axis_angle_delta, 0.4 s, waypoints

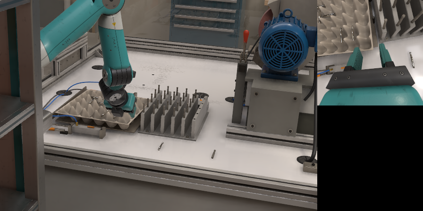R 614 -308 91, 74 -2 -67, -3 -100 0, 45. Camera -1019 -806 756, 91 21 -35, 24 -97 5

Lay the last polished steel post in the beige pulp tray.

position: -5.4 -14.1 -3.0; rotation: 0.03 -0.21 0.98 2.3
